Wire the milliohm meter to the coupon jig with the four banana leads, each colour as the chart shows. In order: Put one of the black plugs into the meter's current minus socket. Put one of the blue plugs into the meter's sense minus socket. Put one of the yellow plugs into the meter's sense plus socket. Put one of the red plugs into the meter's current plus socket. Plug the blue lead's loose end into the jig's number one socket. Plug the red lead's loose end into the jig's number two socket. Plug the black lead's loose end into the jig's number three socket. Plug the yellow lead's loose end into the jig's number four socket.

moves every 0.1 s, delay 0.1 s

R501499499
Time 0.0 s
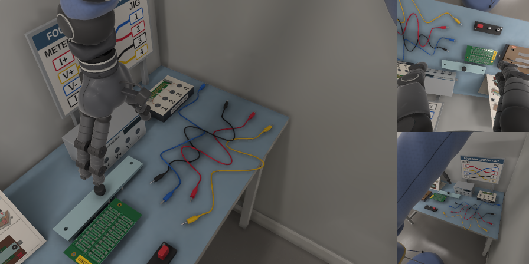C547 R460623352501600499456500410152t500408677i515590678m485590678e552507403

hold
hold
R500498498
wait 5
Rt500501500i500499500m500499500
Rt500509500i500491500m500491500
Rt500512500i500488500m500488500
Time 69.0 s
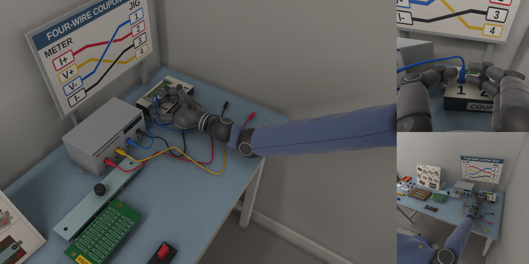C547 R465678446416502555555494584018t500479659i515519660m485518660e613610354

R532488488501500492500m500503500
R538489489503498483500m500497500e536457494
R539493492504497475500e535451494
R539495495505495471500m500496500e533452492
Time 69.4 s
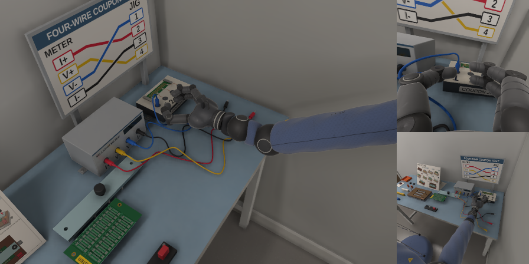C547 R480675442417514554552482584023t500477658i515521660m485524660e629593351

R535497495504493470500e527458492
R532496497503492471500m500499500
R529496498503491472500
R528497498502489472500
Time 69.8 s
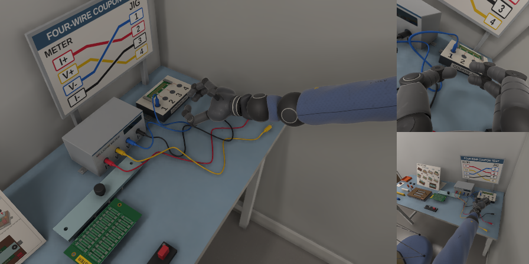C547 R493675440424541550534460585022t500477658i515521660m485522660e638580348

R527498498501488471500
R527498499501487472500
R526498499500486473500
R526499500498485473500
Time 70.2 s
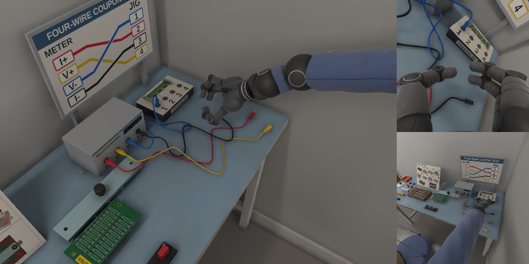C547 R506676440438567541502449586022t500477659i515521660m485522660e641572347

R525499500497484473500
R526500500497483474500
R526500500496482475500
R528501500494481476500e467497523
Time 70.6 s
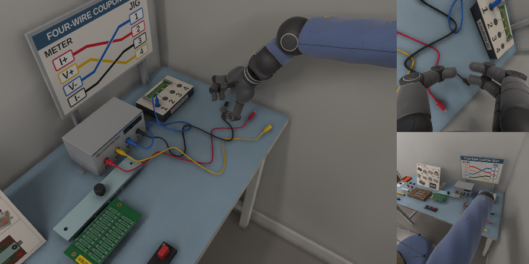C547 R520677439462589525459460582022t500477659i515521660m485522660e633570353

R529503500493481477500e464495524
R530505500492482478500e462499523
R530506500492483480500e462501522
R527507499492486484500
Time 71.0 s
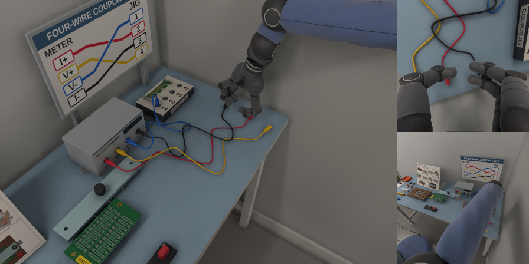C547 R534680439486599509429484569022t500477658i515521660m485522660e621568361

R523508499494489488500
R515508499496494493500
R507506499
R503503499
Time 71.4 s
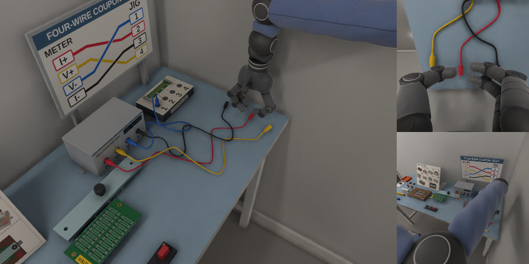C547 R543683439499600500420499559022t500477658i515521660m485522660e616569363

hold
hold
hold
hold
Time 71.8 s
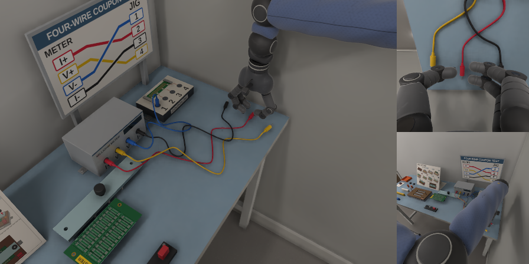C547 R543685439500600500420500559022t500477658i515521660m485522660e615569364

R501503499500498500500
R501508498500496500500
R501511498500495500500
R501512499
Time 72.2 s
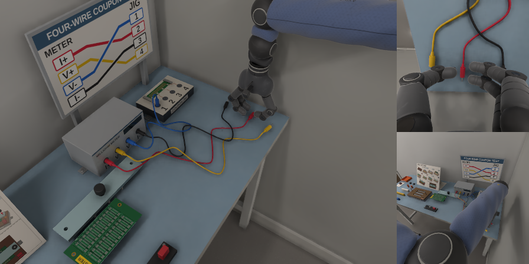C547 R544687439500600500417500556022t500477658i515521660m485522660e615570364

R501511499501498500500
R500508498
R499504498
R499502499
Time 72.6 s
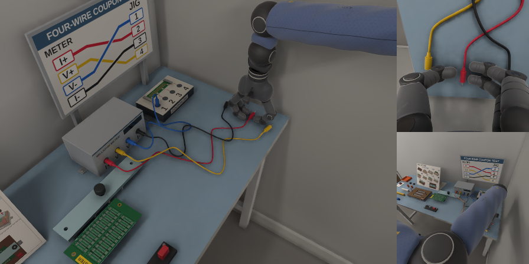C547 R544692439500600500416500554022t500477658i515521660m485522660e615572364

hold
R500500499
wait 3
R500499499500501500500i500501501
R501499500t500504500i500497500m500496500
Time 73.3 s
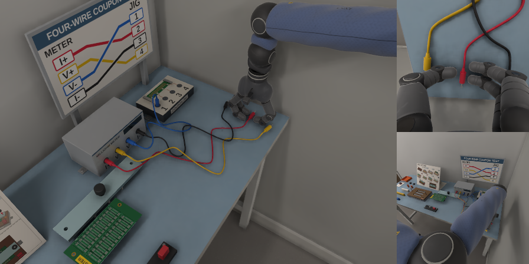C547 R544693439500600500416500554022t500477658i515521660m485521660e615572364

Rt500505500i500496500m500495500
Ri500495500
Rt500503500i500496500m500495500
Rt500503500i500496500m500496500
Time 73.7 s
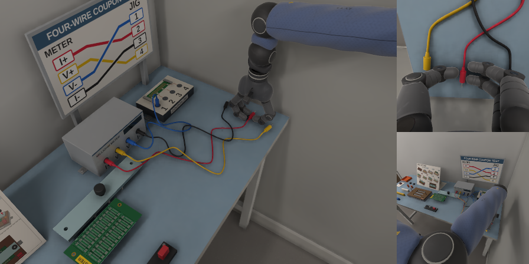C547 R544693439500600500416500555013t500481658i515517660m485517660e615572364

Ri500496500
Rt500503500
Rt500500499i500501500
Rt500503498i500498499m500496499
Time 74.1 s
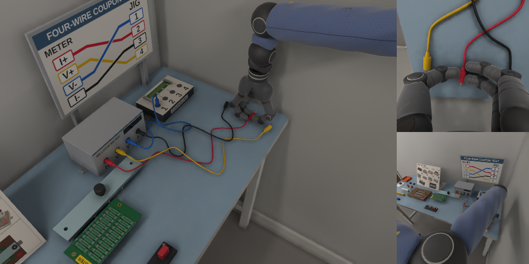C547 R544693439500600500416500555008t500483658i515513659m485514660e615572364

Rt500504498i500497499m500495498
R500498498
R500494498t500504499i500497499
R499488499t500504498m500495498
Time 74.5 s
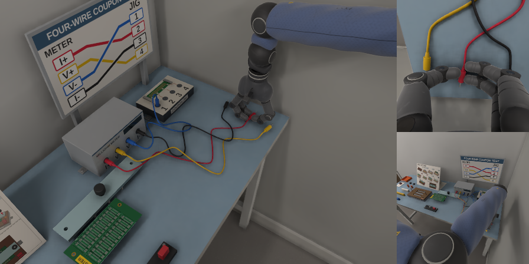C547 R544693439500600500416500555006t500485658i515513659m485513659e615572364

R493479500501503503500
R485474501502506506500t500504498i500496498
R474473502503510513500
R465477504504515520500
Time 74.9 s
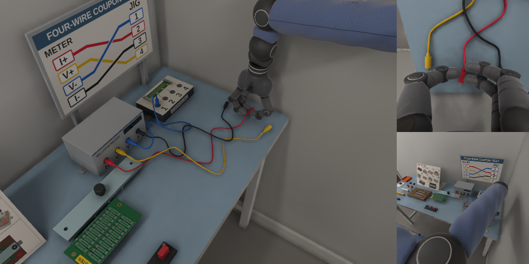C547 R541686440496600502419495558005t500485658i515512659m485513660e617570363

R464481504504517524500i500497499
R465485504503518525500
R467488504502518527500
R468490504501517528500
